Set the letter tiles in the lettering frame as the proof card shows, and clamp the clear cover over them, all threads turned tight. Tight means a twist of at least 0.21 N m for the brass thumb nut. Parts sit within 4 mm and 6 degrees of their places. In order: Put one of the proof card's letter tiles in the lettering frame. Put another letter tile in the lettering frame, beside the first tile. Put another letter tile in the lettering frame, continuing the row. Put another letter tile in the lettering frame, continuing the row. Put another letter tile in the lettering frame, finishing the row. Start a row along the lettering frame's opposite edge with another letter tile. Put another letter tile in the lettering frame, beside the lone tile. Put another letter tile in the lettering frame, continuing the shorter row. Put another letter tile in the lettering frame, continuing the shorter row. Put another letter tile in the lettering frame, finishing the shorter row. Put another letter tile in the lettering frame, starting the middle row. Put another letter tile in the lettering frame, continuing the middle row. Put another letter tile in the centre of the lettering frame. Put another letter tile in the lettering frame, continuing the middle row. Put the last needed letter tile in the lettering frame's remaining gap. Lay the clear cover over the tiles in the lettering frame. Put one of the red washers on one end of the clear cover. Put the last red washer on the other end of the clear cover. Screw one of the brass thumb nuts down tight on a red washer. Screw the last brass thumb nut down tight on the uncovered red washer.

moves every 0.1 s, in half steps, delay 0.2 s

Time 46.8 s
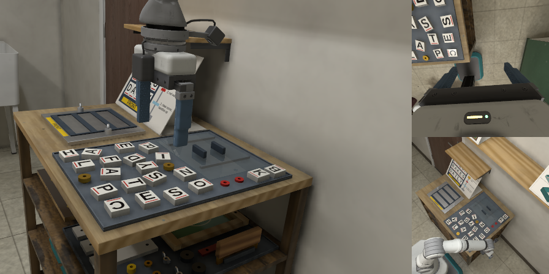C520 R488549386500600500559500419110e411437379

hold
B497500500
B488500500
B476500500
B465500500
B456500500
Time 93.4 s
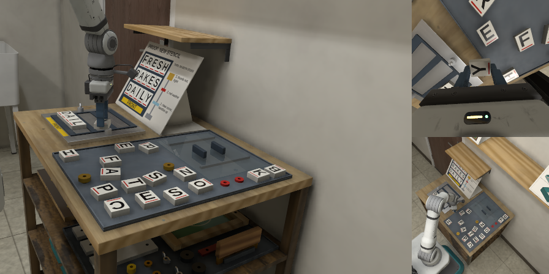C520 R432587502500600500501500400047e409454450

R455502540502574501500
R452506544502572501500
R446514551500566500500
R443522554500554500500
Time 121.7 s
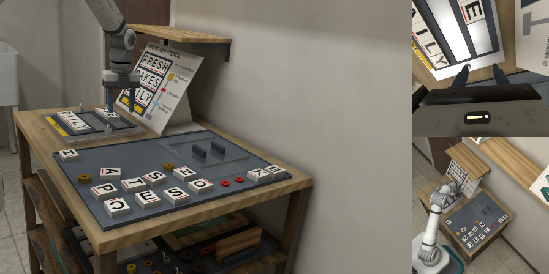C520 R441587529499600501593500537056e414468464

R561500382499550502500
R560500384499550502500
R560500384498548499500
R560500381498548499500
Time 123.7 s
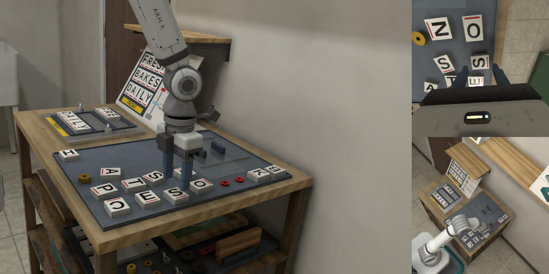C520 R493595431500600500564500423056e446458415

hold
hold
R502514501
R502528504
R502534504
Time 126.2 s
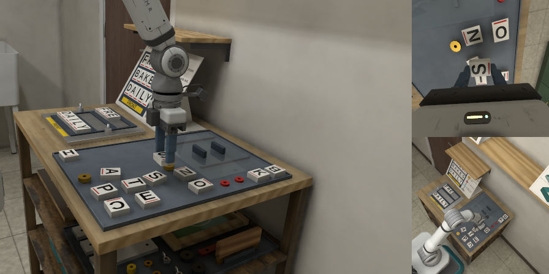C520 R483587452501600499548499412047e437453423

R439502623502558501500
R439500623502558501500
R439500620502556501500
R439500620503556500500
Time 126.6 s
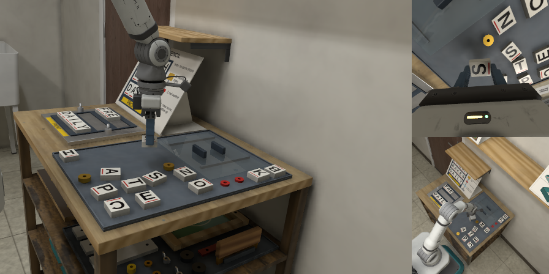C520 R470587477500600499510499400047e430454435

R438502622503558500500
R439500623502558501500
R441500622502558501500
R441500622502558501500
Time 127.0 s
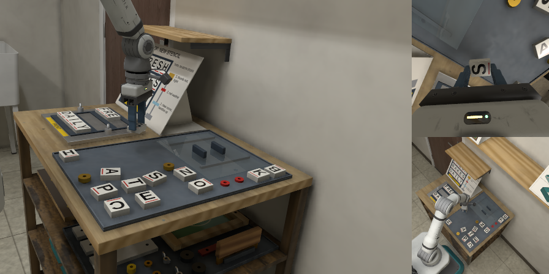C520 R457587501500600500470500405047e423458448

R439502620500556500500
R439502620500550500500
R440506619503544500500
R446514608503532500500
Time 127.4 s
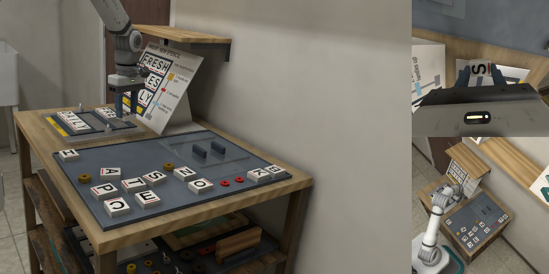C520 R444587526500600499435499424047e416466461

R453524593502520501500
R469530565502510501500
R481530536
R493524515
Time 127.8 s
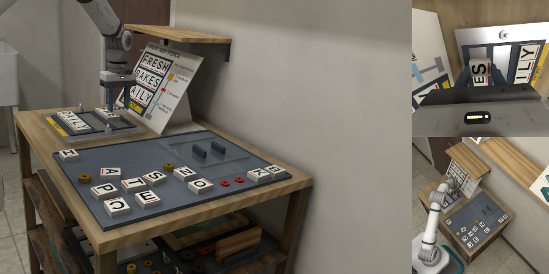C520 R433591547500600500421500439047e410478473

R498518506
R499510502
hold
hold
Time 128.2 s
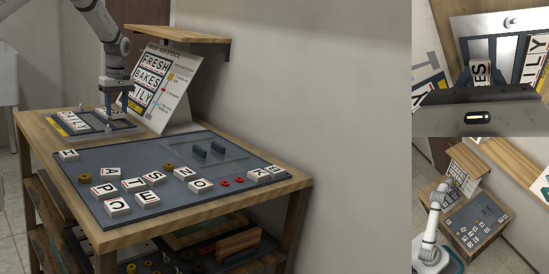C520 R431596550500600500420500440047e409484477

hold
hold
R502506501
R503514500
R501518498
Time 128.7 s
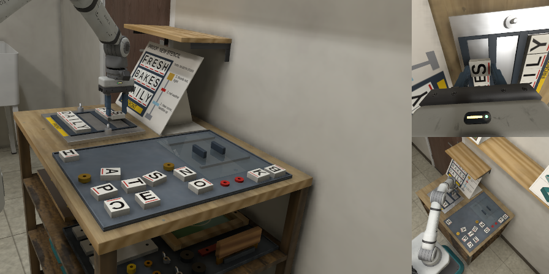C520 R431596550500600500420500440047e409484477

R500516500
R498514499
R500512500
R499508502
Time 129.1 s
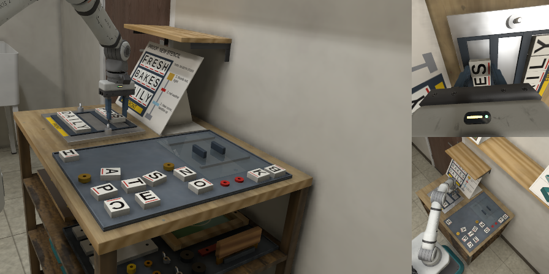C520 R432599550500600500420500440047e410486478

R497502503
R496500502
R499500502500500500510
R500500500500500500509
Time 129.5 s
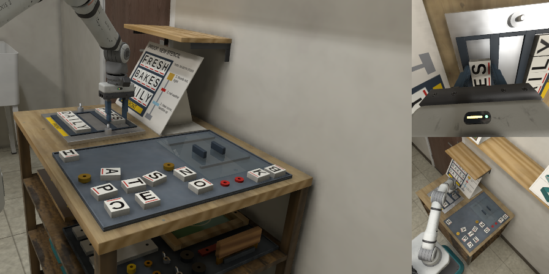C520 R431601551500600500420500439047e410487478

hold
hold
hold
hold
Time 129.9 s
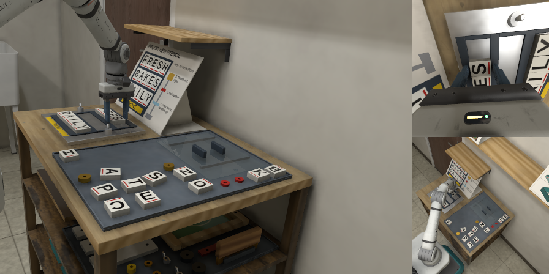C520 R431601551500600500420500440056e410487479

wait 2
R498478499
R496454492500498500500
R491438460500488500500
R486440425500476500500
R481456402500456500500
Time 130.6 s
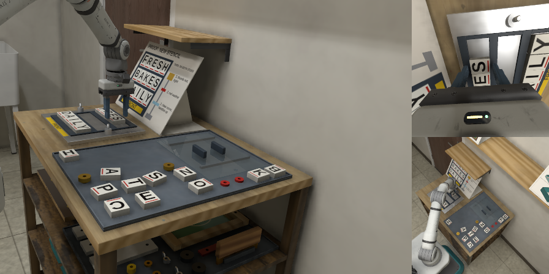C520 R431597550500600500421500439056e409484477

R479476396500436500500
R479494396497428500500
R480498397497426500500
R479500398498426499500
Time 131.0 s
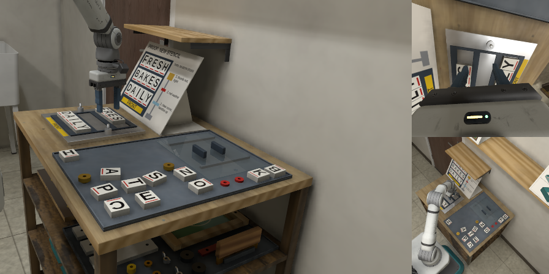C520 R428588532500600501442501419056e407467465

R479500398500426500500
R479500398500426500500
R480500397497426500500
R479502398498426499500
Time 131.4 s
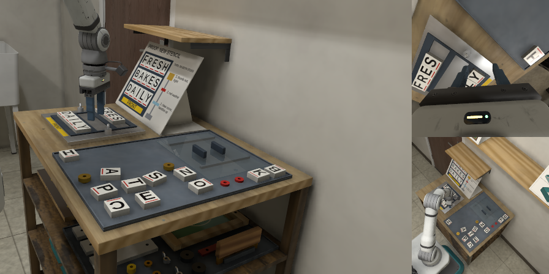C520 R424587511500600501491501400056e405457455

R479506398500428500500
R481514400500442500500
R482524408497458500500
R487530433497476500500
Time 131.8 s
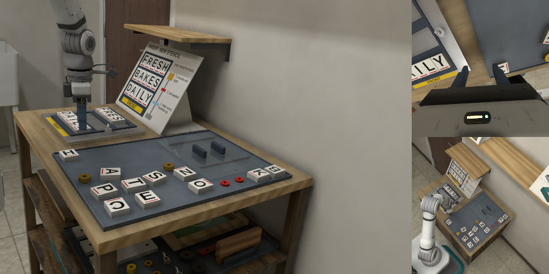C520 R420588490500600501542501409056e403449445

R493528461
R497524482500498500500
R498518493
hold
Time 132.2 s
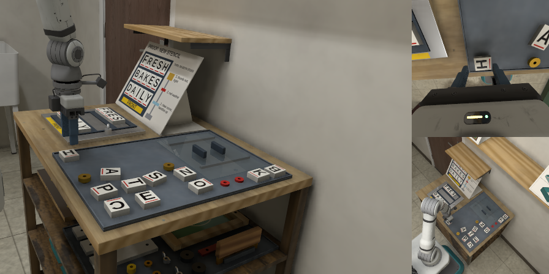C520 R417593476500600500560500420056e404448443

R500502500
hold
hold
hold
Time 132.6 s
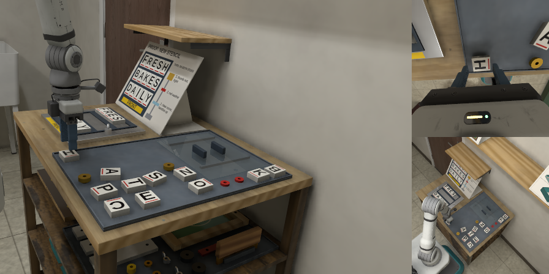C520 R417596475500600500560500420056e405449445

R500514497
R499526494
R499532494
R500528497
R500518500
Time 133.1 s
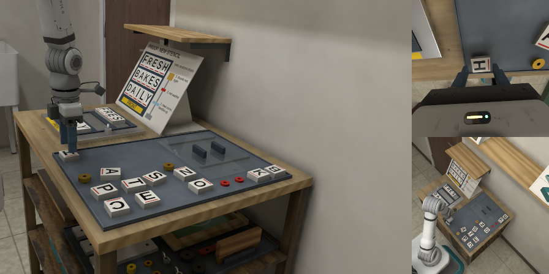C520 R417598474500600500560500420056e406451447

R500510500
R500504500
hold
hold
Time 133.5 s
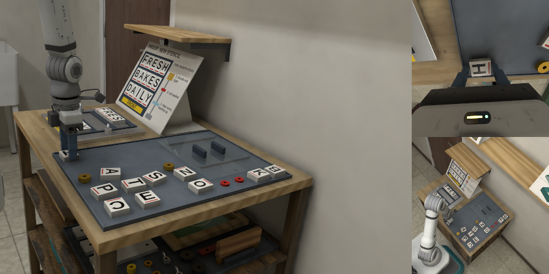C520 R417602474500600500560500420056e408454451

R500500500500500500483
hold
hold
hold
hold
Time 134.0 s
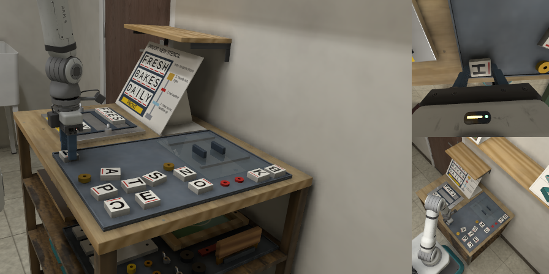C520 R417603474500600500560500420048e408454451

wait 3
R500476500
R502454507500502500500
R511434532500512500500
R519432562500526500500
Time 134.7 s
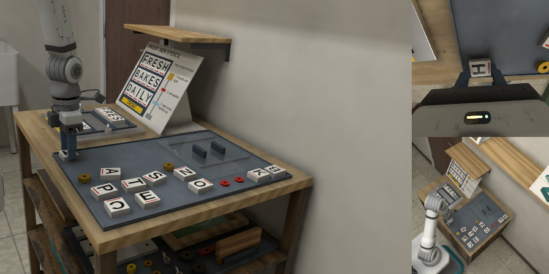C520 R417601474500600500560500420047e407453450

R526448585500546500500
R528470592500564500500
R530488593500572500500
R530496593500572500500
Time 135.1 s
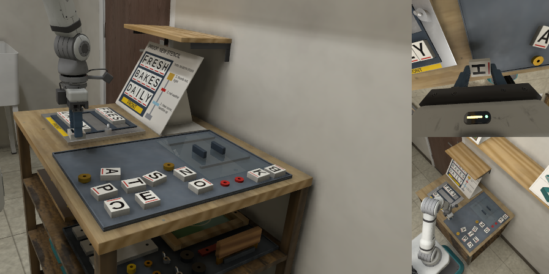C520 R420589485500600500544500410047e404448444

R528500592500572500500
R528500592503574500500
R528500592503574500500
R530500591501574498500
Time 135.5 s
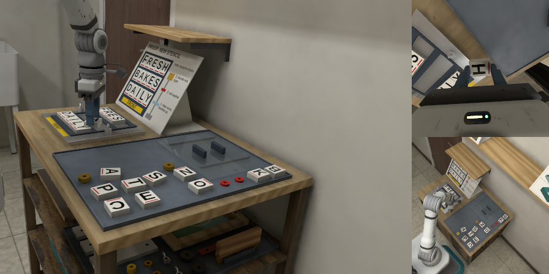C520 R426587504500600499494499400047e406454452

R528502592500572500500
R528506592500570500500
R528514589503560500500
R526522585503546500500
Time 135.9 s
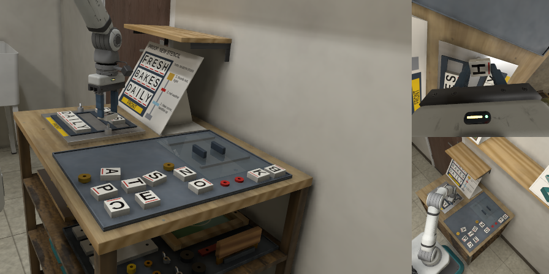C520 R432588523500600499445499417047e409464461

R519528562501526498500
R511528537
R506522515
R503516505
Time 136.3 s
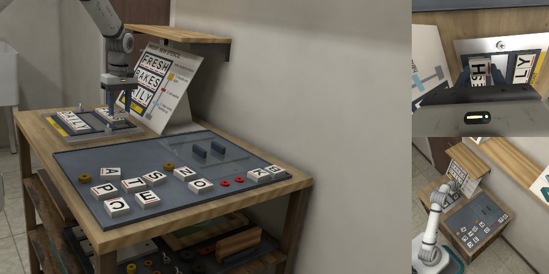C520 R437592540500600499420500440047e412476471

R502508501
hold
R498500499
hold
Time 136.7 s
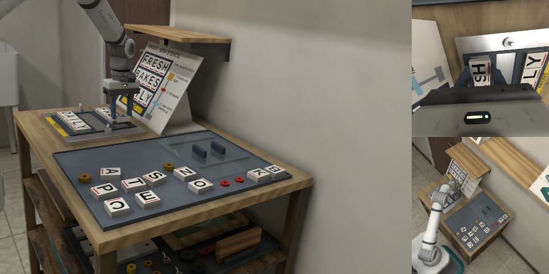C520 R437596543500600500420500440047e413480473

hold
R500508500
R500516500499500502500
R502520501
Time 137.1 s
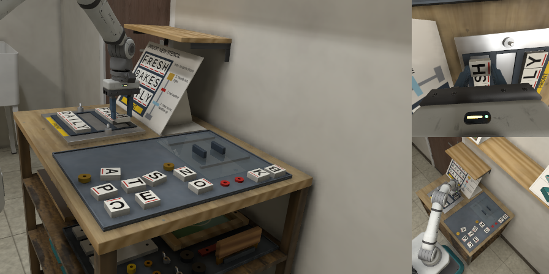C520 R437596543500600500420500440047e413480473

R502518501
R500512500
R498510499
R498506499
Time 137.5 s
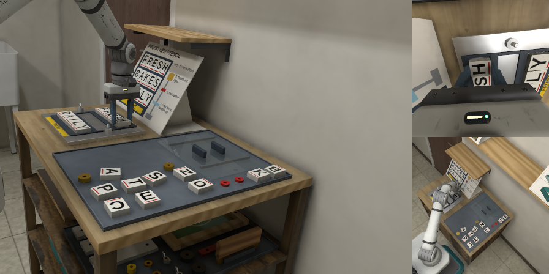C520 R438600543500600499420499440047e413482475

R498506499
R500502500
R500500500500500500510
R500500500500500500509
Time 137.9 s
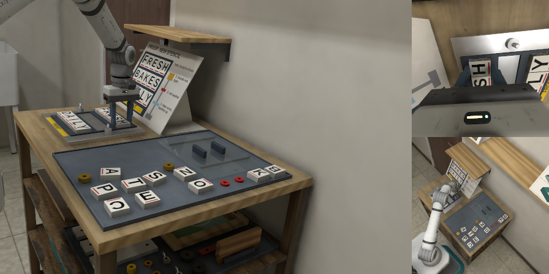C520 R437601543500600499420500440047e413483475

hold
hold
hold
hold
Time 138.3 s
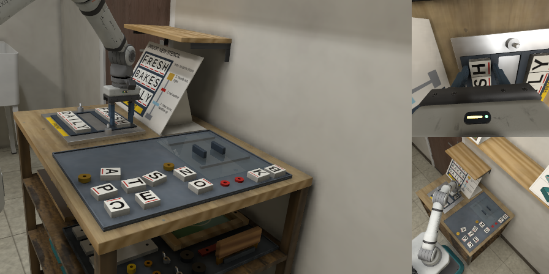C520 R437601543500600499420500440056e413483475

R501476498
R505452491500500500492
R517436460500492500500
R531440423500478500500
R544456397500458500500
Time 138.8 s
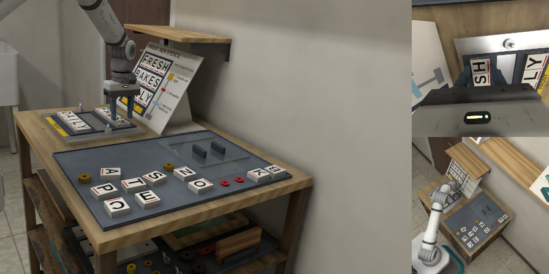C520 R438595541500600500420500440048e413480473

R548476387500440500500
R548492387499428502500
R548498387499424502500
R548500390500424500500
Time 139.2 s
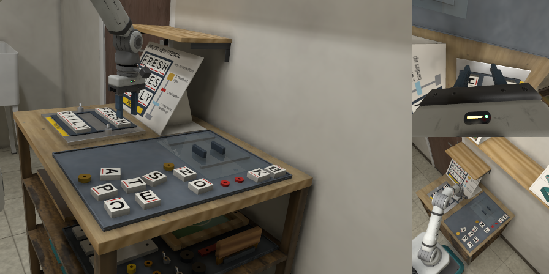C520 R447587521500600500445500417048e416466461

R548500390498424499500
R546500388498422499500
R546500388498422499500
R546500388500422500500
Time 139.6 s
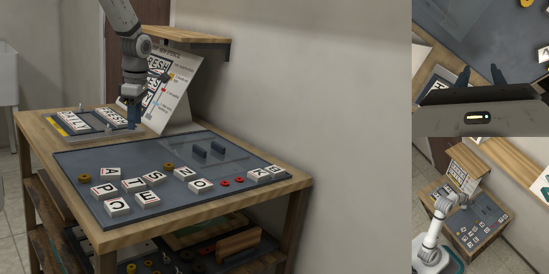C520 R457587498500600500496500400048e422459449

R547498391500424500500
R548500390498424499500
R549504388498426499500
R547514391498442499500
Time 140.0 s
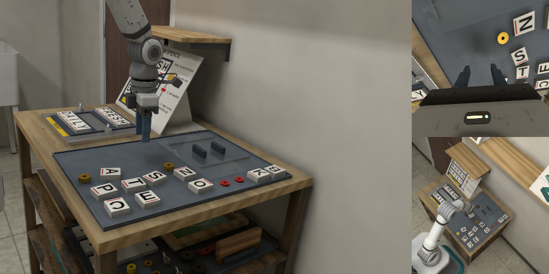C520 R467587475500600501548501412048e427454437

R543524401498460499500
R529530429497478500500
R518530458
R508526483498498499500
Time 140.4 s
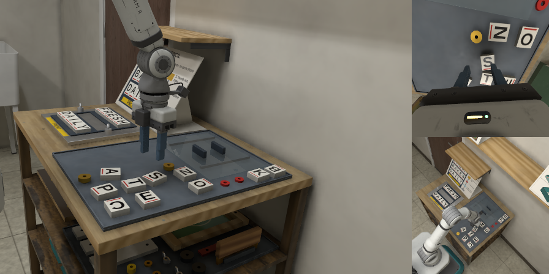C520 R477591454500600501577501436048e434453427

R502520494
hold
hold
R500500500
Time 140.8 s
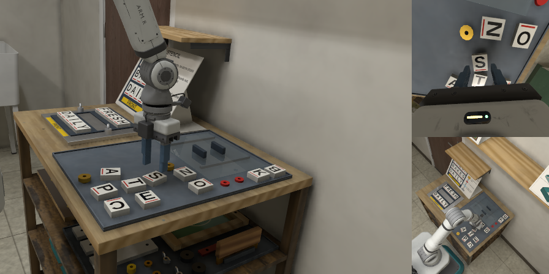C520 R478596450500600500578500438048e439456426

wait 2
R502514501
R502526504
R500532503
R499526502
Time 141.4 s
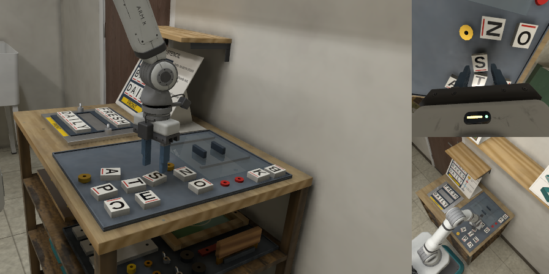C520 R478597450500600500578500438048e440457427

R500518500
R500510500
hold
R500502500
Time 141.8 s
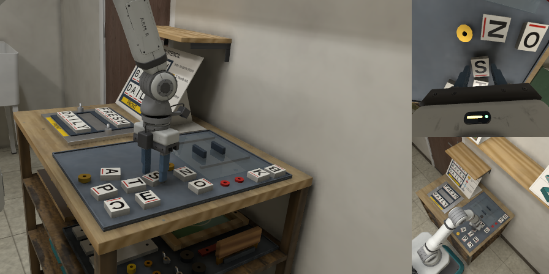C520 R478602451500600500578500438048e443460429

R500500500500500500483
hold
hold
hold
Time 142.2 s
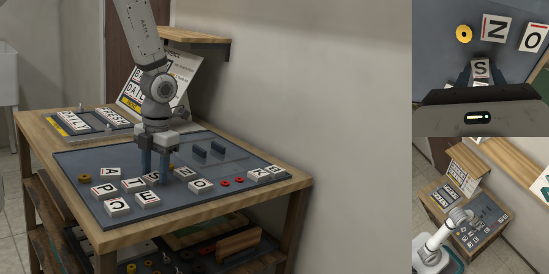C520 R478603451500600500578500438046e443461429

hold
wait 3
R499476502
R495450506
R477430535500502500500
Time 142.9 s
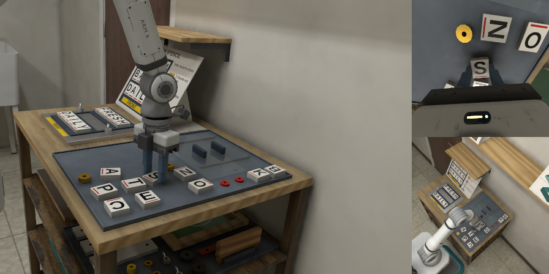C520 R478603451500600500578500438039e443461429

R456430567500504500500
R438450596500506500500
R428472609502510501500
R424490616502512501500
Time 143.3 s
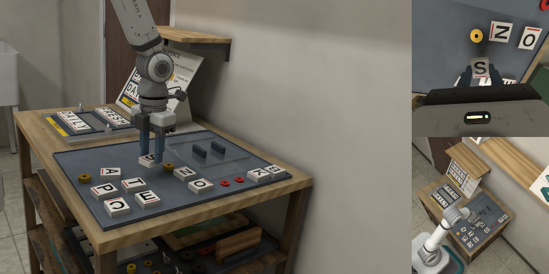C520 R474591458501600500577499437039e433453429

R423498618502512501500
R423502618502512501500
R423500618502512501500
R423500618502512501500
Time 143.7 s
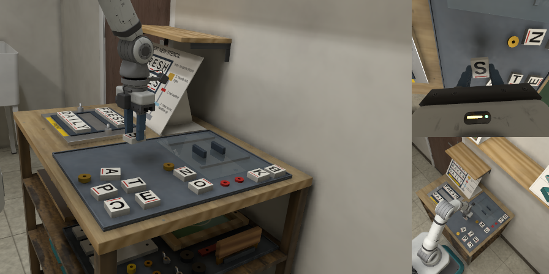C520 R458587481501600500572499431039e423453439

R422502619502512501500
R423502621502512501500
R426506618500512500500
R431514608500510500500
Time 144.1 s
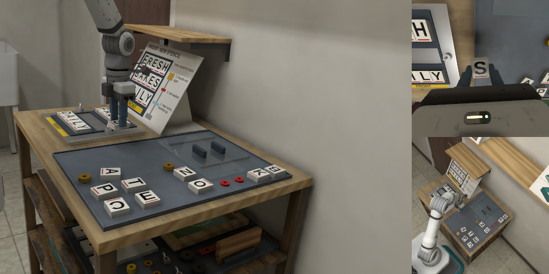C520 R442587504500600500566500425039e414457451

R438524596502506501500
R455530569502504501500
R473530540
R489526517
